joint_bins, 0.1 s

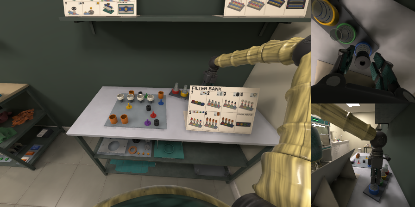R joints 130 46 18 75 -49 -63 13, 817 -603 117, 0 0 -100, -20 -98 0, 54. Torso joints 636. Base. Head -13 40. Camera 134 -20 644, 75 -17 -65, -22 -98 0

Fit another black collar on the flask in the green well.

130 128 130 127 127 124 128 123 128 128 128 128 128 128
